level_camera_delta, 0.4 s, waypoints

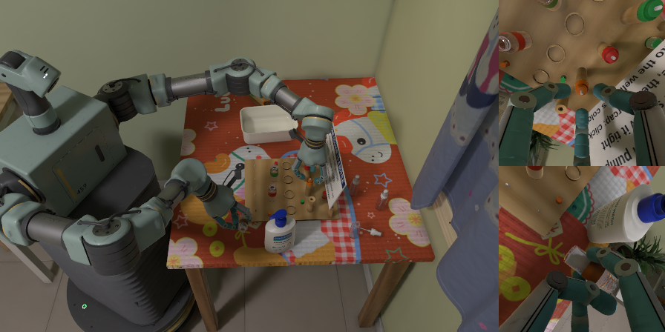R -54 986 615, 51 86 -1, 19 -12 -97, 29, tips 0 28 102, 18 5 151, -19 6 152. L 161 989 775, 1 100 0, 37 0 93, 33, tips 0 24 147, 21 -12 146, -21 -12 147. Base. Camera 1102, -2 77 64, 100 3 0

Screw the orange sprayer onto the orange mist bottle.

R488510516490437471485t500500499i482498493m519496493 L500500500501499501499t500499500i500500500m501500500 B500500500
